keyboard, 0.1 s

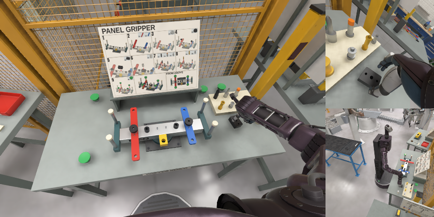R 382 647 387, -14 99 8, 96 12 26, 55, tips 13 5 104, 20 73 105, 5 73 105, -8 34 55, -18 33 50. Base. Head -8 55. Camera 692, 0 82 57, 100 0 0

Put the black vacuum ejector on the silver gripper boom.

-
